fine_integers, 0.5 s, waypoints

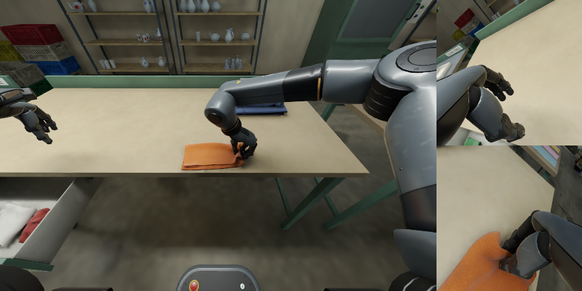R 517 -85 819, 3 10 -99, 6 -99 -10, 6, tips 16 30 124, 24 51 125, 6 53 125, -13 49 121. L 489 549 935, 0 0 -100, -82 -58 -1, 54, tips 17 -11 124, 27 -82 125, 6 -82 125, -16 -82 121. Base. Head 0 45. Camera 131 0 1239, 71 0 -71, 0 -100 0
51700,-8543,81899,-30367,-873,-460,561,1586,3008,12422,2384,5142,12523,560,5296,12540,-1274,4906,12106,48863,54912,93524,-27841,14424,-39,5433,1684,-1104,12388,2674,-8186,12462,560,-8188,12452,-1574,-8207,12073,0,0,0,17,7868

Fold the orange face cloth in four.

51712,-8275,82567,-30627,-885,-445,0,2181,6980,10643,2186,2853,11418,560,4128,11838,-1307,4775,12053,48916,54878,93520,-27842,14426,-28,5427,1676,-1115,12389,2652,-8183,12464,560,-8278,12481,-1541,-8186,12144,0,0,1,16,7859
